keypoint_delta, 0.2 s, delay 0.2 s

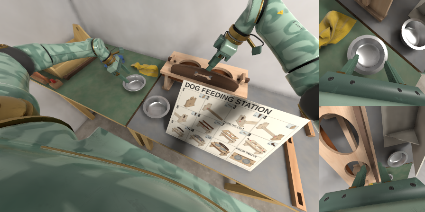R 231 306 412, -24 96 11, -43 0 -90, 34. L -200 462 514, 50 87 1, 5 -1 -100, 74. Base. Camera 574, 0 84 54, 100 0 0

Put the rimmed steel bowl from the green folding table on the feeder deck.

R500500500501500500501500500 L498526506502500502500499502 B500500500
